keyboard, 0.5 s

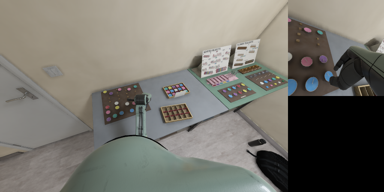R 4 721 480, 1 100 1, 32 -1 95, 11, tips 20 34 148, 21 76 150, 8 53 90, -13 48 80. Base. Head -20 52. Camera 1635, 0 79 62, 100 0 0

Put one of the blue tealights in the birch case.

> a2 f5 w1 q1 index 0 2 1
